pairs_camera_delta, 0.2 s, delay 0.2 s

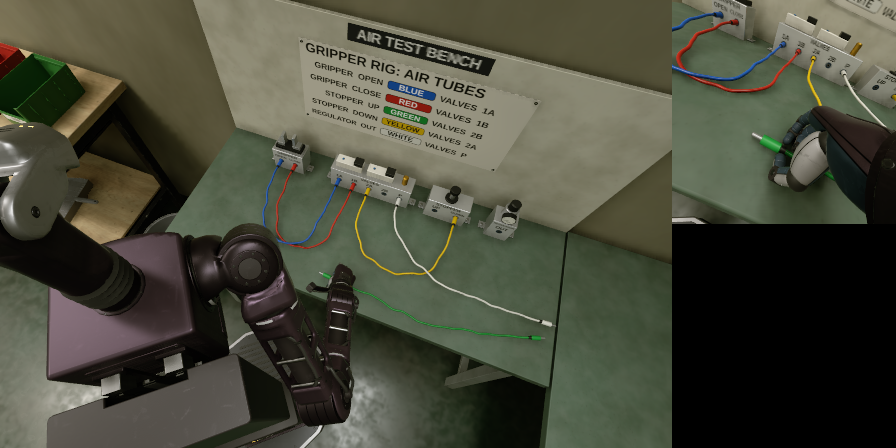R -11 165 1098, -31 31 90, 44 -79 42, 8, tips 15 25 90, 15 54 91, 6 36 62, -9 34 55, -18 33 50. Base. Camera 1046, 1 -46 -89

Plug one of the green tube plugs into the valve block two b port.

position x=+0 y=+1 z=+2 rotation rx=-0.1 ry=+0.0 rz=+0.0 grip=-6 thumb thumb_x=-1 thumb_y=+4 thumb_z=+1 index index_x=+0 index_y=-5 index_z=+0 middle middle_x=+0 middle_y=+0 middle_z=-1 ring ring_x=+0 ring_y=+0 ring_z=-1 little little_x=+1 little_y=+0 little_z=-1 | base forward=+0 left=+0 turn_left=+0.0
